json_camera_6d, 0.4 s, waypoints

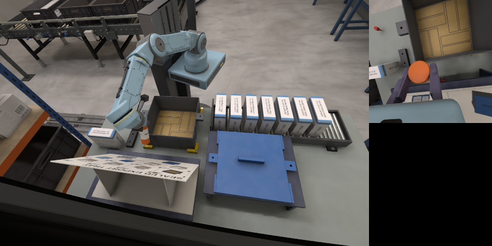R -167 -1 749, 18 12 98, 98 6 -19, 37. Base. Camera 813, -12 -58 -80
{"arm": {"position": [-0.167, -0.001, 0.749], "rotation": [0.083, -0.991, 0.101, 0.980, 0.062, -0.189], "gripper": 0.037}, "base": [0.000, 0.000, 0.000]}

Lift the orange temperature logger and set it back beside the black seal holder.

{"arm": {"position": [-0.158, 0.108, 0.827], "rotation": [0.140, -0.907, 0.398, 0.980, 0.070, -0.186], "gripper": 0.000}, "base": [0.000, 0.000, 0.000]}
